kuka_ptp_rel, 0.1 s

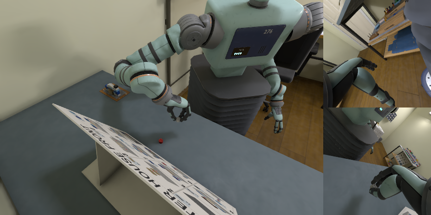R joints 2 63 23 126 145 -116 -16, 324 -332 885, 0 0 -100, 4 100 0, 8, tips 13 29 104, 20 49 105, 5 50 105. L joints -42 14 -13 120 5 -33 20, 175 250 570, -1 0 -100, -100 0 1, 81, tips 13 10 103, 18 -89 104, 3 -90 105. Torso joints 177. Base. Camera 692 -418 1286, -73 6 -68, 12 99 -4

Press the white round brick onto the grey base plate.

R: PTP_REL {A1 -6.31, A2 -1.08, A3 6.08, A4 0.38, A5 3.21, A6 -2.52, A7 -2.15}
R: GRIP(0.0)
L: PTP_REL {A1 0.06, A2 0.02, A3 0.01, A4 0.02, A5 0.06, A6 -0.09, A7 0.02}
